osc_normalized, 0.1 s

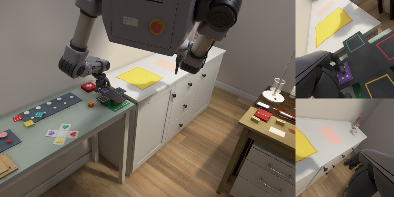R 623 -13 195, 0 0 -100, 100 0 0, 96, tips 15 -12 123, 26 105 124, 5 106 125, -16 106 122, -40 102 103. L 326 391 54, -23 6 -97, -96 16 23, 27, tips 15 -16 109, 23 -74 108, 5 -43 74, -11 -40 66, -27 -37 59. Base. Camera -777 -267 872, 80 25 -55, 36 -93 10

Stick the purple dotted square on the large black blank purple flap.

[0.000, 0.000, 0.000, 0.000, 0.000, 0.000, -1.00, 0.000, 0.000, 0.000, 0.000, 0.000, 0.000, 0.000, 0.000, 0.000, 0.000, 0.000, 0.000, 0.000, 0.000, 0.000, 0.000, 0.000, 0.000, 0.000, 0.000, 0.000, 0.39, 0.000, 0.000, 0.000, 0.002, -0.011, 0.009, 0.000, 0.000, 0.000, 0.000, 0.000, 0.000, 0.000, 0.000, 0.000, 0.000, 0.000, 0.000]
